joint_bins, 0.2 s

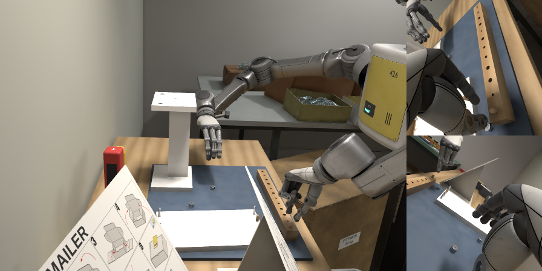R joints 59 57 -81 83 -19 45 77, 611 -108 95, 1 47 -88, -1 88 47, 98, tips 9 -6 134, 25 109 135, 7 108 136, -11 109 131. L joints 93 84 -137 136 -3 -12 55, 452 233 88, 23 6 -97, -26 97 0, 7, tips 16 -34 134, 16 -68 136, 7 -47 80, -11 -44 71. Torso joints 682. Base. Camera 805 1023 590, -13 -93 -35, -99 12 6

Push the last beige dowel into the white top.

128 128 128 128 128 128 128 242 128 128 128 128 128 128 128 128 128 128 128 128 116 125 137 125 123 126 130 19 128 128 128 128 128 128 128 128 128 128 128 128 128 128 128 128
